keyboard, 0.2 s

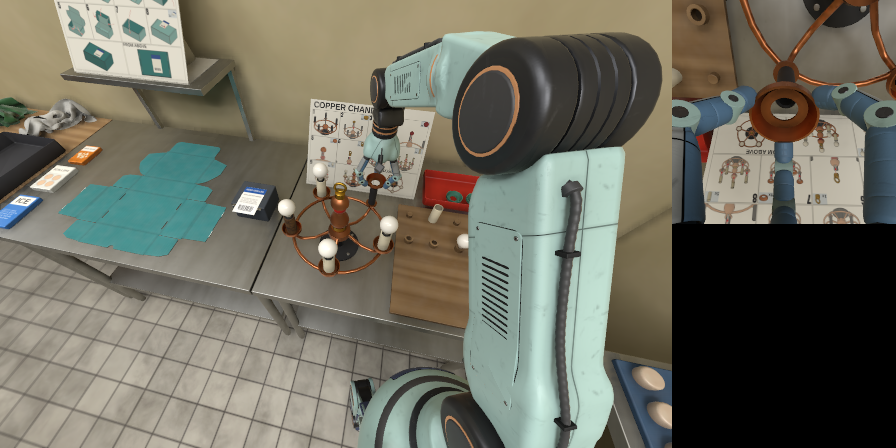R 116 492 516, 1 100 -1, -76 1 65, 51, tips 0 -33 146, 29 17 146, -29 17 147. Base. Head -4 54. Camera 1547, 0 81 59, 100 0 0

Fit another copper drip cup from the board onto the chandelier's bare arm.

> a1 f3 w1 x15
